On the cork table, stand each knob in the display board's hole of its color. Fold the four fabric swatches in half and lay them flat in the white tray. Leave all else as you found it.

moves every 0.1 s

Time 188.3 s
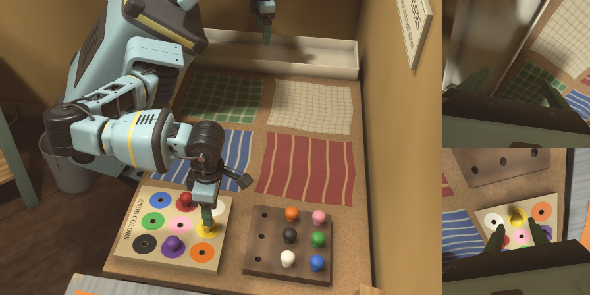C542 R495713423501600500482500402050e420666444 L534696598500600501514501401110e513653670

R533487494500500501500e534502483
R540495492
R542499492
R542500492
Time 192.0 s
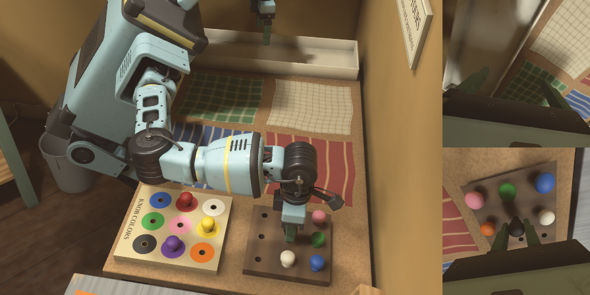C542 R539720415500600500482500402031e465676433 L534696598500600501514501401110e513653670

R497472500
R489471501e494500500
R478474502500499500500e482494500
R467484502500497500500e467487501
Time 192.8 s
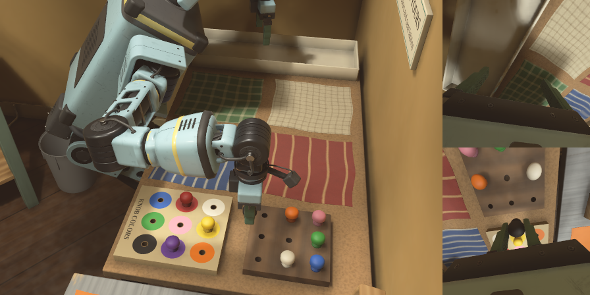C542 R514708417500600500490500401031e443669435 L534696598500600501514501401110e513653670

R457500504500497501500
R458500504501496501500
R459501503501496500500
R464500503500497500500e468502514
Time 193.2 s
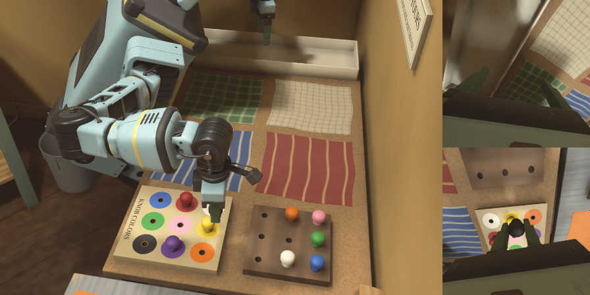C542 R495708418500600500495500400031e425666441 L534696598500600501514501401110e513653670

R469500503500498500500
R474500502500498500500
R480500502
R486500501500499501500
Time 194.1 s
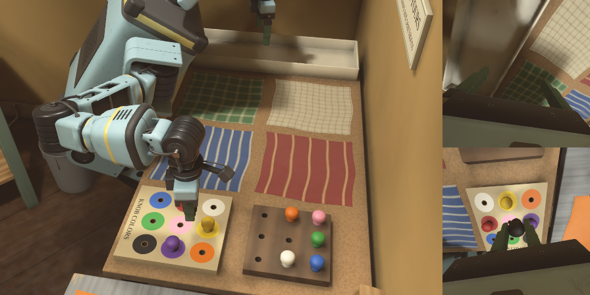C542 R483708419500600500498500400031e413667448 L534696598500600501514501401110e513653670

B499500495
B498500481
B497501464
B496501453
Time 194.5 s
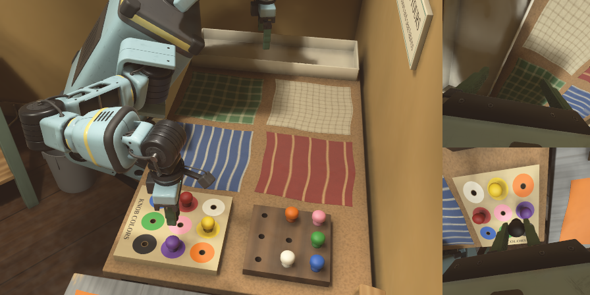C542 R470708416500600500490500400031e405667449 L535696590500600501506501400110e518653665

B496501454
B497501465
B498500483
hold
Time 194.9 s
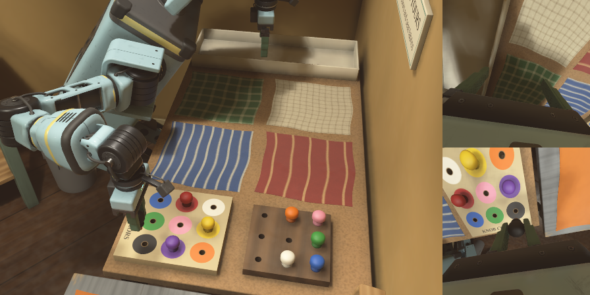C542 R455708413500600500482500402031e390667452 L534696581500600501498501400110e525653655

hold
hold
hold
hold
hold
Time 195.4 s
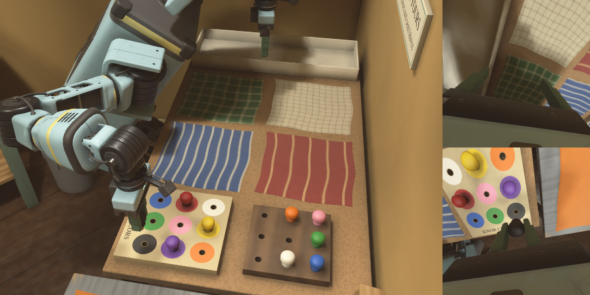C542 R455708413500600500482500402031e391667452 L534696581500600501498501400110e525653656

R500503500
R500507500
R500512500
R500515500
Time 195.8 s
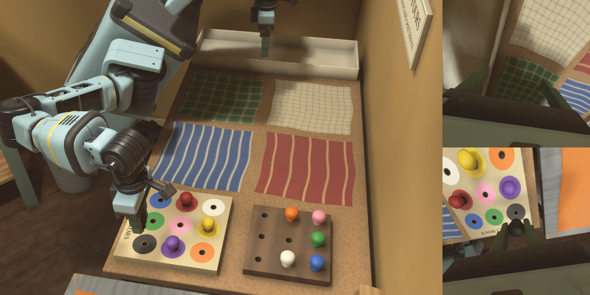C542 R455711413500600500482500402031e390668452 L534696581500600501498501400110e525653656

R500517500
R500517500
R500513500
R500508500
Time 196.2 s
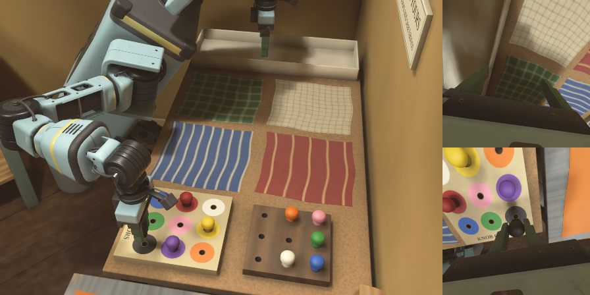C542 R455718413500600500482500402031e390669452 L534696581500600501498501400110e525653656

R500504500
hold
hold
hold
R500501500
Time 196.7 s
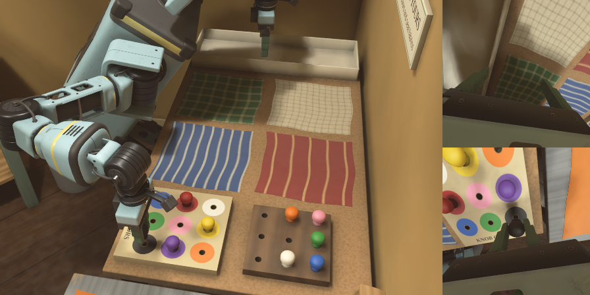C542 R455719413500600500482500402031e390669452 L534696581500600501498501400110e525653656

R500503501
R500505501
R500507501
R501509500
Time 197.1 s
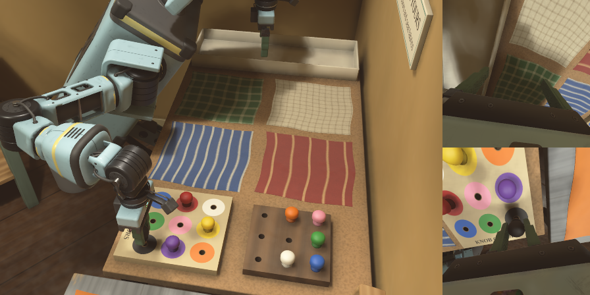C542 R455722413500600500482500402031e389670452 L534696581500600501498501400110e525653656

R501509500e498506500
R500509500
R500508500
R500506500
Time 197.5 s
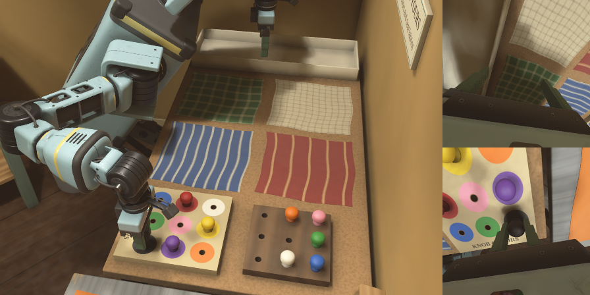C542 R455726413500600500482500402031e389671452 L534696581500600501498501400110e525653656

R500504500
R500502500
hold
hold
R500500500500500500519
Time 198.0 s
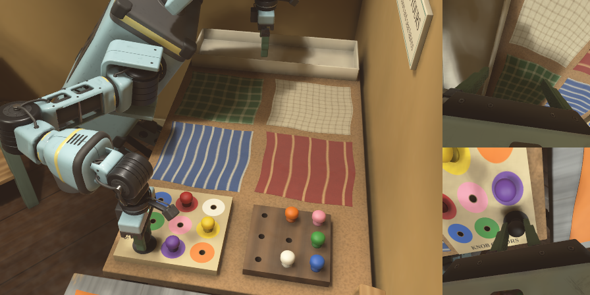C542 R455726413500600500482500402031e389672452 L534696581500600501498501400110e525653656

hold
hold
hold
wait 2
R500496500
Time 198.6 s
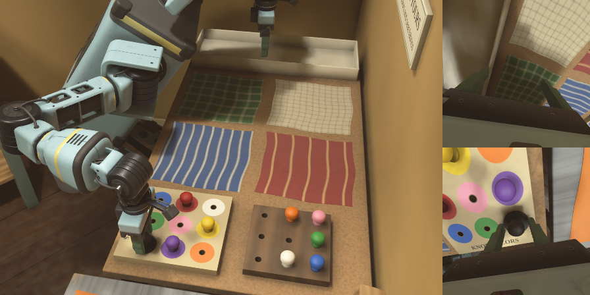C542 R455726413500600500482500402050e389672452 L534696581500600501498501400110e525653656

R500492500
R500487500
R500481500
R502475500
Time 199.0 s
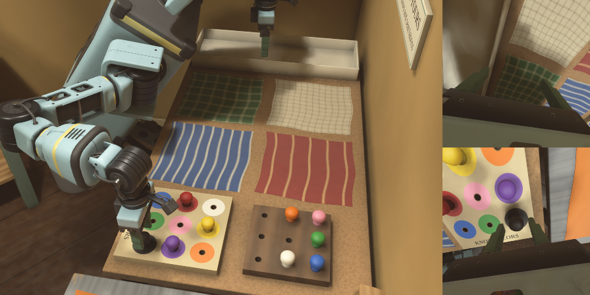C542 R455720413500600500482500402050e389670452 L534696581500600501498501400110e525653656

R507473499e507495495
R521479496e516497486
R535487494500499500500e527497478
R543495493e533498475
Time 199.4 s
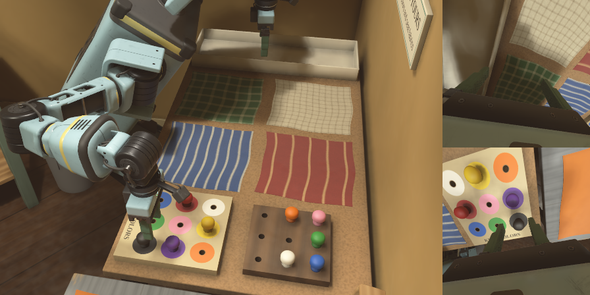C542 R464711412500600500482500402050e397668446 L534696581500600501498501400110e525653656

R545499492e536500476
R545499492e538503477
R545499492e539507479
R545500492
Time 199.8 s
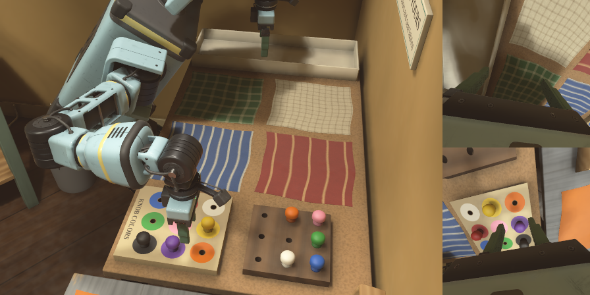C542 R484711408500600500483500402050e414669436 L534696581500600501498501400110e525653656

R545501492
R545500492
R545499492
R545499492
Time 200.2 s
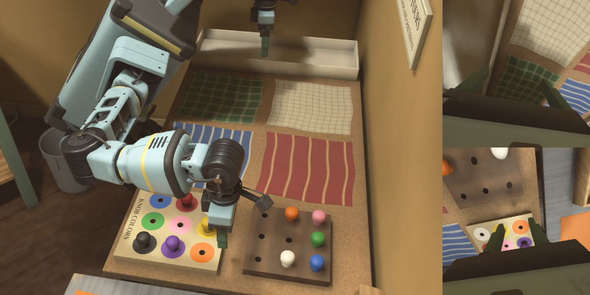C542 R504711405500600500483500402050e434674430 L534696581500600501498501400110e525653656

R545500492
R545500492499500499500
R545500492
R543504492
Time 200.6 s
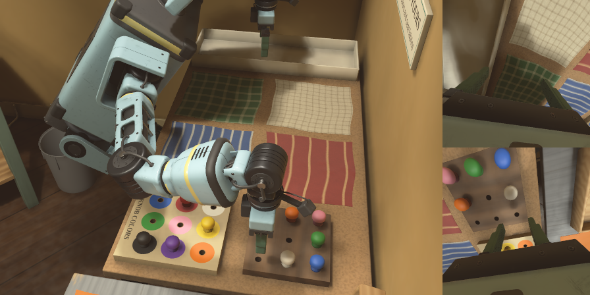C542 R524711401500600500482500402050e458684429 L534696581500600501498501400110e525653656

R540509493e545508510
R527518495
R513525497
R504526498
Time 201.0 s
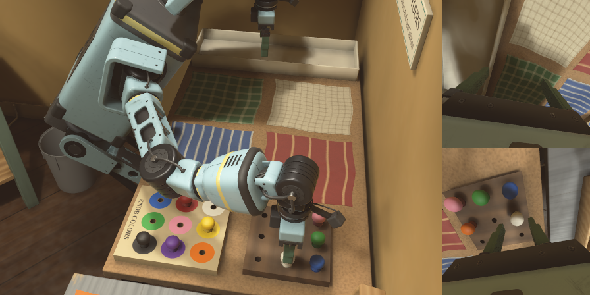C542 R536719400500600500483500402050e471688432 L534696581500600501498501400110e525653656

R501521498500500499500
R500515499
R500509500500500500500
R500504500
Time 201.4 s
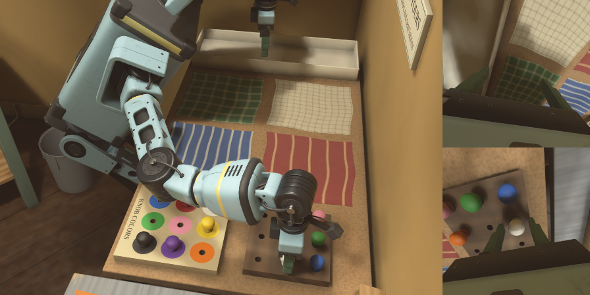C542 R537726399500600500483500402050e469689432 L534696581500600501498501400110e525653656

hold
hold
R500500500500500500495
hold
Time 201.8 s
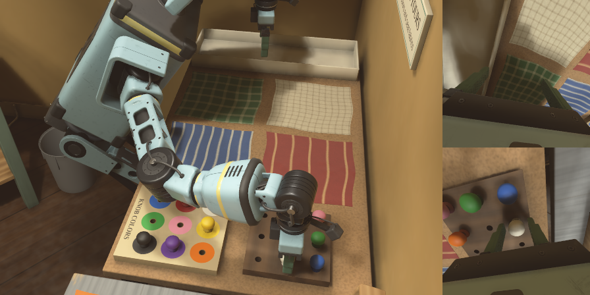C542 R537726399500600500483500402045e469689432 L534696581500600501498501400110e525653656

R500500500500500500495
hold
R500500500500500500495
hold
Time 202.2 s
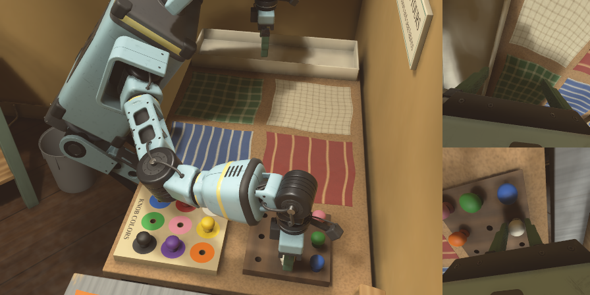C542 R537726399500600500483500402035e469689432 L534696581500600501498501400110e525653656

R500500500500500500495
hold
R500500500500500500495
hold
R500500500500500500495
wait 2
R500497500
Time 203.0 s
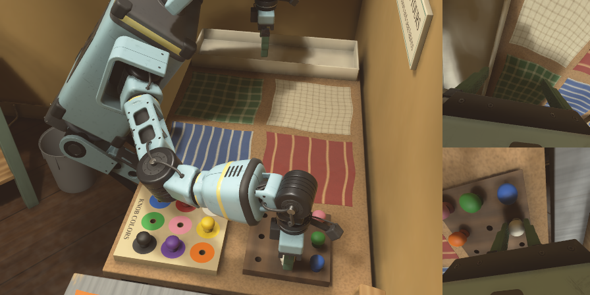C542 R537726399500600500483500402031e469689432 L534696581500600501498501400110e525653656

R500492500
R500487500
R500482500
R499476500
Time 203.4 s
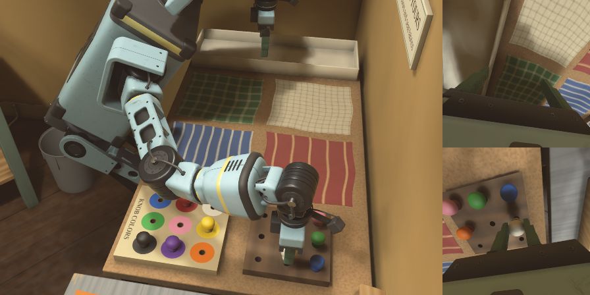C542 R537719399500600500483500402031e471688432 L534696581500600501498501400110e525653656

R497472501
R491472509
R483475517e480491494
R475485524e464490491
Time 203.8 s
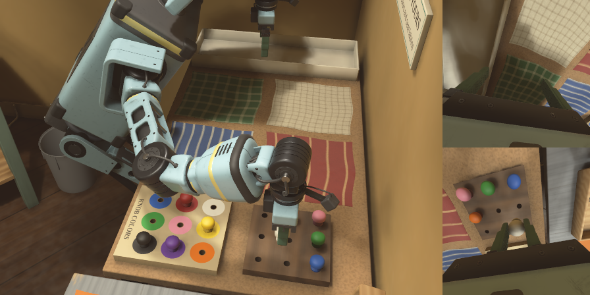C542 R532708404501600499482499402031e468685432 L534696581500600501498501400110e525653656

R470496529
R468501531
R468501532
R469501532501500501500
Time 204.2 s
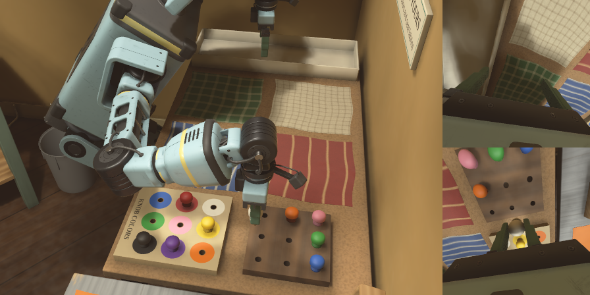C542 R518708418501600499482499402031e448680429 L534696581500600501498501400110e525653656

R469501531
R469501531
R470501531e465490506
R470501531e468492507
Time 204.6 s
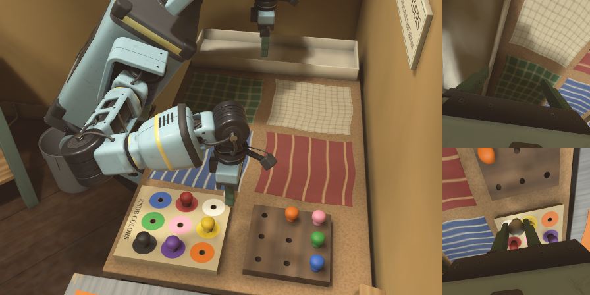C542 R505708431500600499483499402031e432674430 L534696581500600501498501400110e525653656

R471502529e469493508
R476510524e474494508
R484518517e482498506
R492520509e488499504
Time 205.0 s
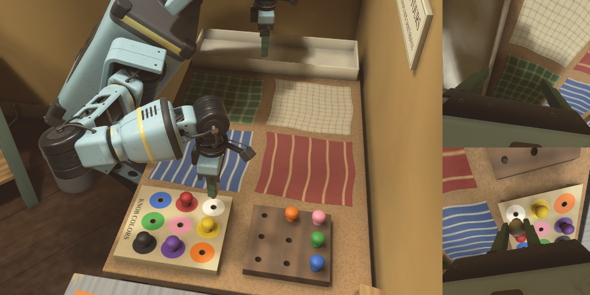C542 R496713440500600500483500402031e421672433 L534696581500600501498501400110e525653656

R497518503
R499514501
R500510500500501500500
hold
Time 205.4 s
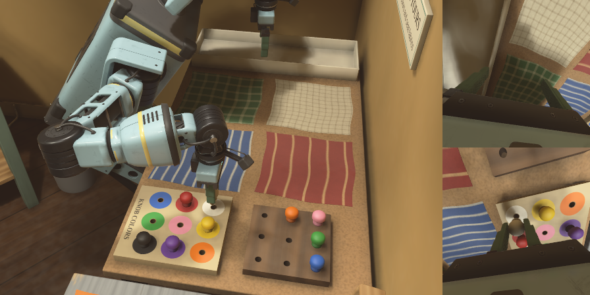C542 R495718441500600500482500402031e419671434 L534696581500600501498501400110e525653656

hold
hold
R501501499
R502503499500499500500
R502505499
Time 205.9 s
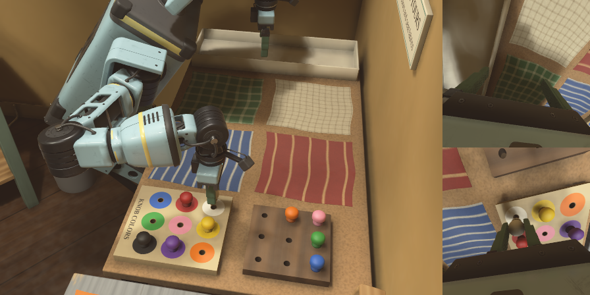C542 R495719440500600500482500402031e419671434 L534696581500600501498501400110e525653656

R501507499
R501508500
R501509500
R500509500
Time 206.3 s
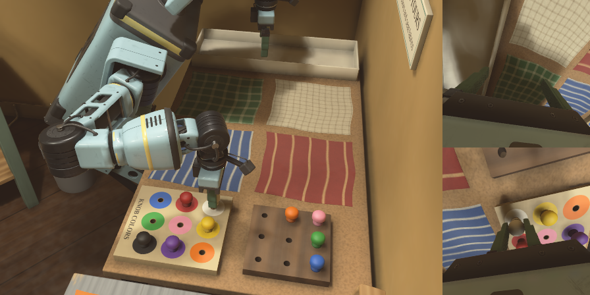C542 R496722440500600500483500402031e419671434 L534696581500600501498501400110e525653656

R500509500
R500506500
R500504500
hold
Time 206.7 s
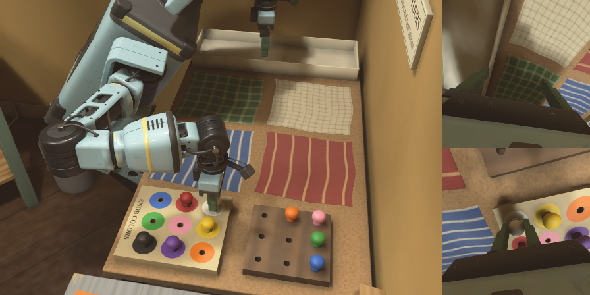C542 R496725440500600500483500402031e419671434 L534696581500600501498501400110e525653656

hold
hold
R500500500500500500519
hold
hold
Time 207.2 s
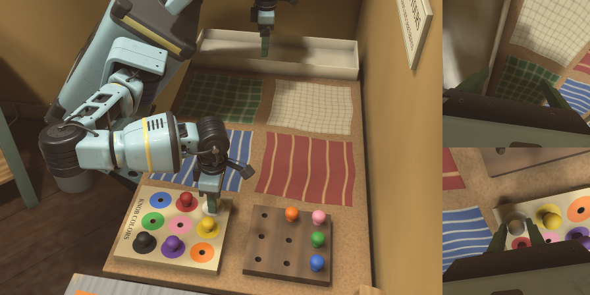C542 R496726440500600500483500402048e419671434 L534696581500600501498501400110e525653656

hold
hold
hold
R500496500
R500492500
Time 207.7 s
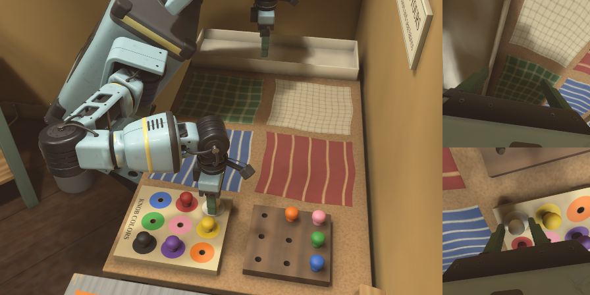C542 R496725440500600500483500402050e419671434 L534696581500600501498501400110e525653656

R500487500
R500482500
R502477499
R507474498e513506495
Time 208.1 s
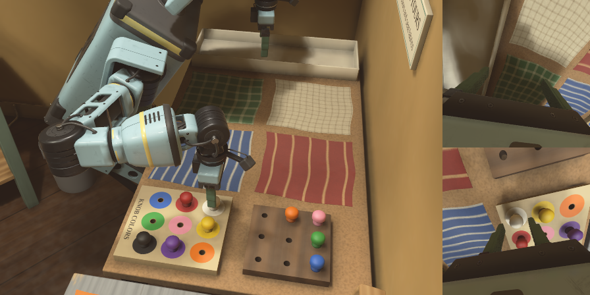C542 R496717440500600500483500402050e420671434 L534696581500600501498501400110e525653656

R520480496
R533488493
R540495491
R542499491
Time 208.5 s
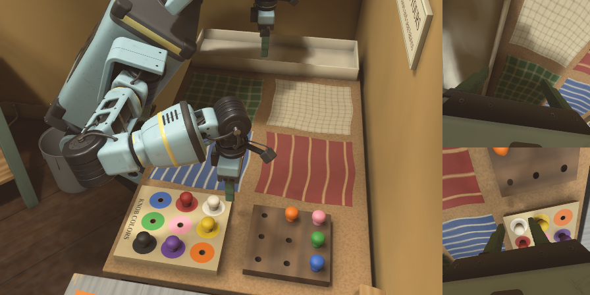C542 R509711437500600500483500402050e435676430 L534696581500600501498501400110e525653656

R542500491
R542500491
R542500491
R541501491
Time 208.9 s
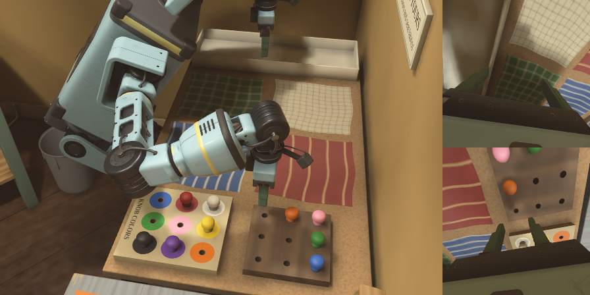C542 R528711434500600500482500402050e456683429 L534696581500600501498501400110e525653656

R539507492
R534514493
R522522495
R509527497e500503500
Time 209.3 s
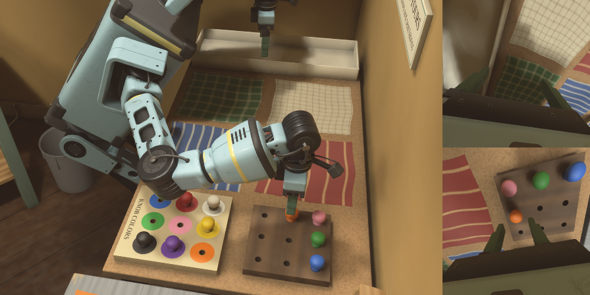C542 R541715431499600500483500402050e470688432 L534696581500600501498501400110e525653656

R502526499500501499500e493501498
R500520500e493501498
R500515500500500500500
R500509500
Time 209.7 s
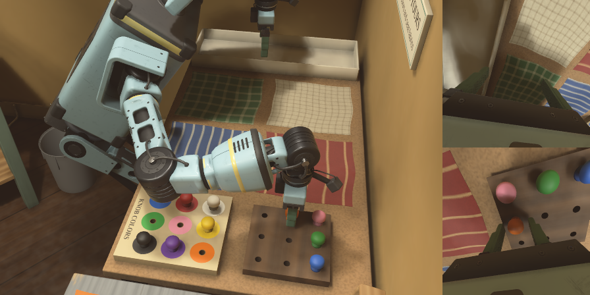C542 R542726431500600500482500402050e468689432 L534696581500600501498501400110e525653656

R500505500
hold
hold
hold
R500499500500500500495
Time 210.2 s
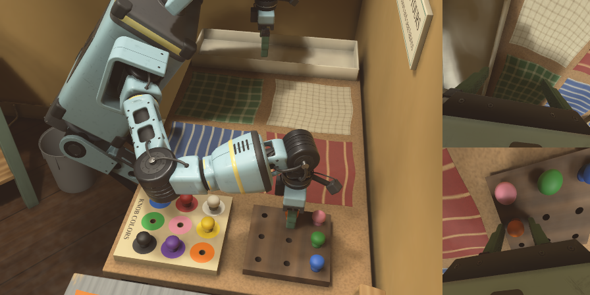C542 R542727431500600500482500402050e468689431 L534696581500600501498501400110e525653656

hold
R500500500500500500495
hold
R500500500500500500495
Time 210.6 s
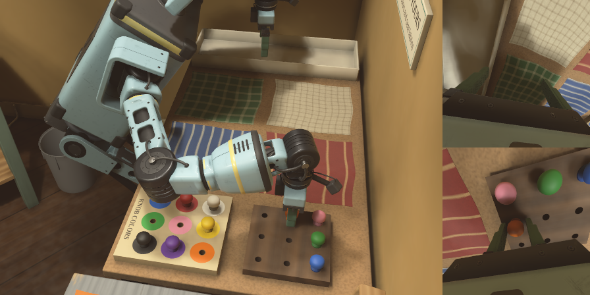C542 R542727431500600500482500402040e468689431 L534696581500600501498501400110e525653656

R500500500
R500500500500500500495
hold
R500500500500500500495
hold
R500500500500500500495
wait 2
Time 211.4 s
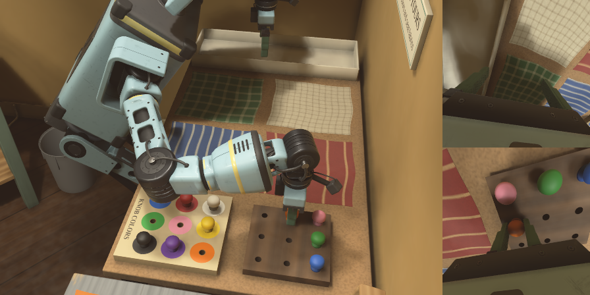C542 R542727431500600500482500402031e468689431 L534696581500600501498501400110e525653656

R500497500
R500492500
R500486500
R500482500
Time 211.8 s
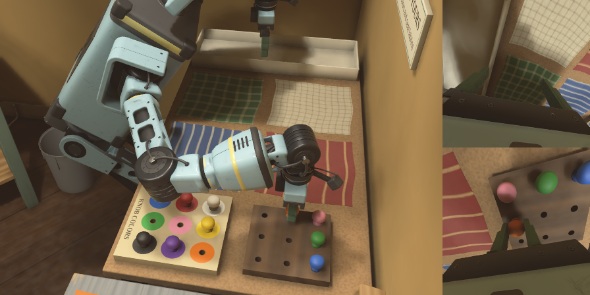C542 R542723431500600500482500402031e468689432 L534696581500600501498501400110e525653656

R499476500
R497471499
R490469495
R480472491
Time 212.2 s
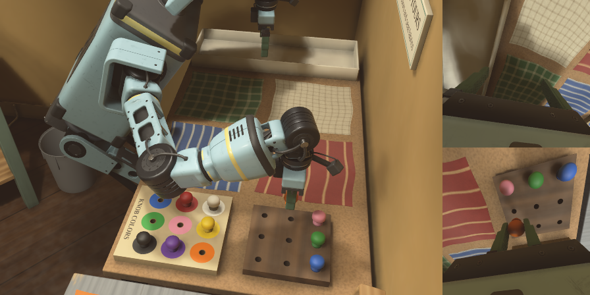C542 R539710429500600500482500402031e470686432 L534696581500600501498501400110e525653656

R469484486
R462495483
R461500483
R460500482
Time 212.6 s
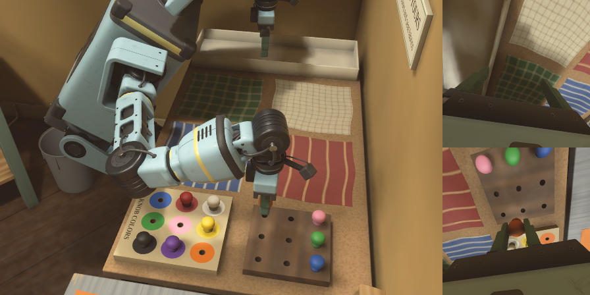C542 R523708422500600500482500402031e455682429 L534696581500600501498501400110e525653656

R460500482
R460500483e457487502
R461501483e461490504
R460501482
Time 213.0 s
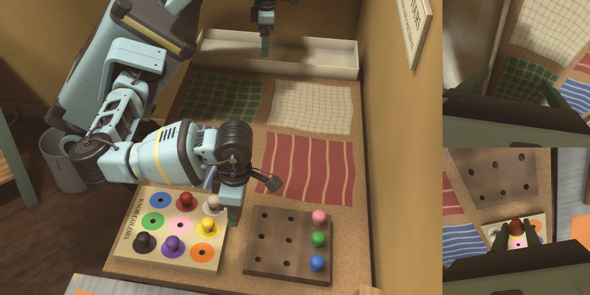C542 R505708414500600500482500402031e436676429 L534696581500600501498501400110e525653656

R461501482
R463503484e465484511
R472511488e473485510
R482519492
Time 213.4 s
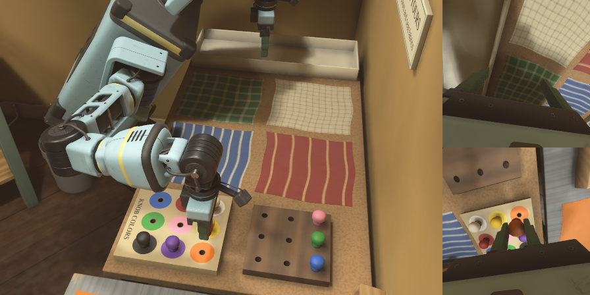C542 R491711408500600500482500402031e421670433 L534696581500600501498501400110e525653656

R492522496
R498519499
R500514500
R500509500
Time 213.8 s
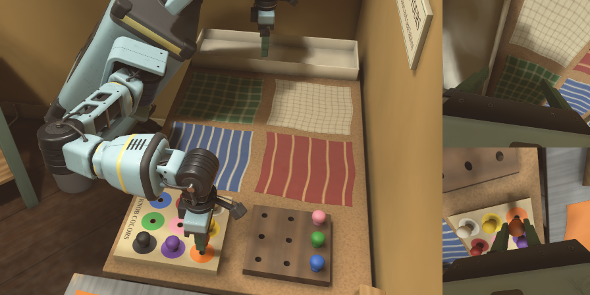C542 R489719407500600500482500402031e418670434 L534696581500600501498501400110e525653656

R500504500
R501501500
hold
hold
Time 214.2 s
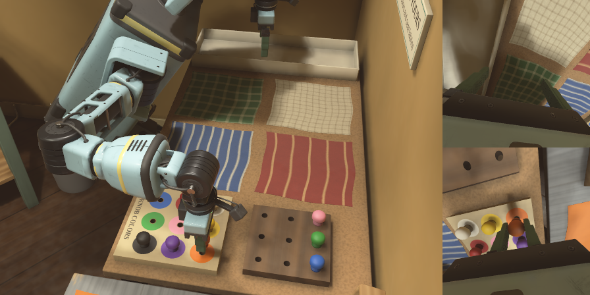C542 R490719407500600500482500402031e418670434 L534696581500600501498501400110e525653656

R499501500
R499503499
R499506499500500499500
R499508500
